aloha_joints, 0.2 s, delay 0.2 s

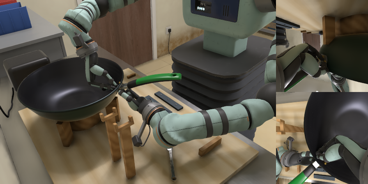R joints 70 40 -56 81 123 -92 128, 507 -33 1018, -42 78 -46, 44 -27 -86, 0, tips 12 35 104, 18 40 105, 3 38 104. L joints 38 22 -34 70 158 -76 151, 496 -22 1008, 35 -77 54, 64 62 47, 0, tips 14 -29 91, 15 -47 92, 6 -37 62. Torso joints 302. Base. Camera 831 484 1397, -52 -65 -56, -75 66 -7
[0.670, 0.377, -0.594, 1.222, 2.764, -1.331, 2.627, 0.00, 0.014, -0.029, 0.091, 0.015, -0.047, 0.092, 0.006, -0.037, 0.062, 1.224, 0.703, -0.980, 1.409, 2.147, -1.602, 2.236, 0.00, 0.012, 0.035, 0.104, 0.018, 0.040, 0.105, 0.003, 0.038, 0.104, 0.302, 0.000, 0.000, 0.000]

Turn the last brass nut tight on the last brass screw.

[0.648, 0.389, -0.582, 1.299, 2.624, -1.228, 2.517, 0.01, 0.015, -0.034, 0.089, 0.017, -0.043, 0.090, 0.006, -0.037, 0.061, 1.223, 0.699, -0.982, 1.409, 2.142, -1.598, 2.237, 0.00, 0.013, 0.040, 0.103, 0.018, 0.037, 0.104, 0.003, 0.038, 0.104, 0.302, 0.000, 0.000, 0.000]
